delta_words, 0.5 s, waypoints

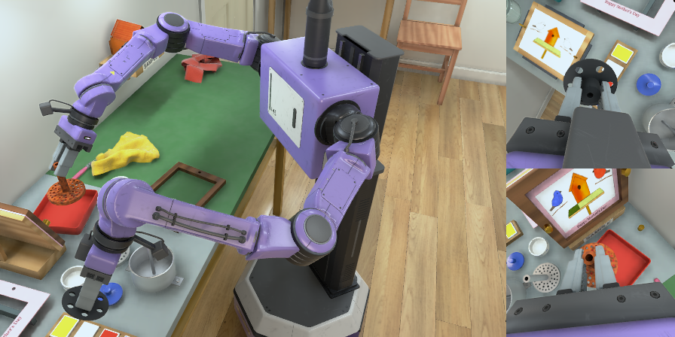R -466 691 847, -46 76 -45, -70 0 71, 17. L -293 695 488, -42 87 -27, -4 28 96, 29. Base. Camera 877, 1 63 78, 100 -1 0

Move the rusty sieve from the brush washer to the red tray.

R left 42 down 59 away 31 tipnear 1 cw 8 close 17 L right 0 close 29 B500500500
